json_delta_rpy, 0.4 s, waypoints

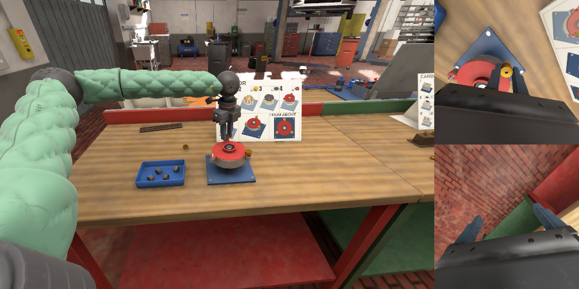R 660 -560 223, 0 0 -100, 0 100 0, 110. L 745 362 112, 0 -1 -100, 95 -30 0, 24. Head 31 32. Camera 138 43 503, 72 43 -54, 51 -86 -1

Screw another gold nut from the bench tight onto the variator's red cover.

{"right": {"position": {"x": 0.2, "y": 0.6, "z": 0.1}, "rotation": {"roll": -0.1, "pitch": 0.0, "yaw": 0.0}}, "left": {"position": {"x": 1.1, "y": 1.1, "z": -1.1}, "rotation": {"roll": 0.6, "pitch": -0.2, "yaw": -50.6}, "grip": 0.00}, "head": {"pan": -0.1, "tilt": 0.0}}
